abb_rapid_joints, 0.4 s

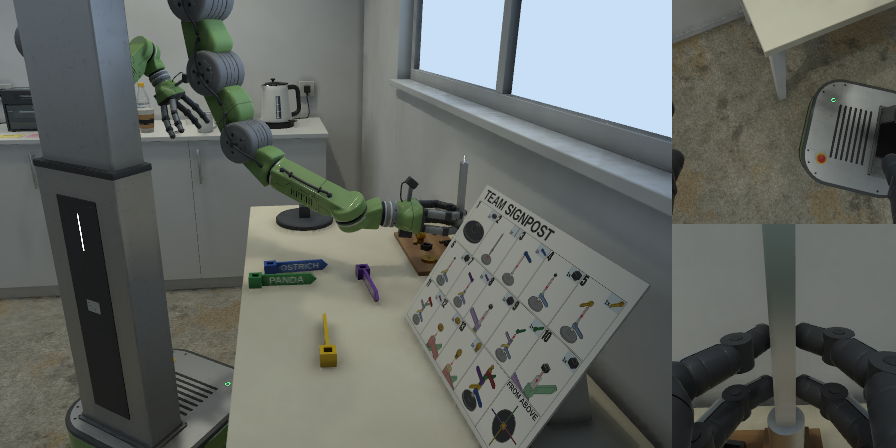R joints 88 9 5 56 119 -41 -15, 236 -783 127, 58 -81 -10, -82 -58 0, 9, tips 18 -12 147, 18 12 147, -18 13 146, -18 -12 147. L joints 4 -53 56 119 91 -146 81, 301 85 255, 13 -50 -86, -98 -21 -3, 126, tips 18 74 147, 18 -74 147, -18 -74 147, -18 74 147. Torso joints 782. Base. Camera -917 -1096 538, 82 45 -34, 48 -88 0
T_ROB_R: MoveAbsJ [88.2,9.4,5.3,55.9,118.9,-41.1,-15.0], vmax, fine, tool0;
T_ROB_R: g_MoveTo 8.9;
T_ROB_R: Set_thumb [18.4,-12.4,146.5];
T_ROB_R: Set_index [18.4,12.4,146.5];
T_ROB_R: Set_middle [-18.4,12.5,146.2];
T_ROB_R: Set_ring [-18.4,-12.3,146.7];
T_ROB_L: MoveAbsJ [4.2,-53.3,56.2,118.7,91.5,-145.9,80.9], vmax, fine, tool0;
T_ROB_L: g_MoveTo 126.1;
T_ROB_L: Set_thumb [18.4,74.0,146.6];
T_ROB_L: Set_index [18.4,-74.1,146.5];
T_ROB_L: Set_middle [-18.4,-74.1,146.5];
T_ROB_L: Set_ring [-18.4,74.1,146.5];
Set_torso [781.7];
Set_base [0.0,0.0,0.0];

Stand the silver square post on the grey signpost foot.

T_ROB_R: MoveAbsJ [88.4,5.5,9.5,60.1,112.0,-40.1,-7.3], vmax, fine, tool0;
T_ROB_R: g_MoveTo 0.0;
T_ROB_R: Set_thumb [18.4,15.0,129.6];
T_ROB_R: Set_index [18.4,-27.0,118.9];
T_ROB_R: Set_middle [-18.4,-26.9,119.4];
T_ROB_R: Set_ring [-18.4,28.1,118.7];
T_ROB_L: MoveAbsJ [4.5,-53.4,56.2,118.7,91.6,-146.0,80.8], vmax, fine, tool0;
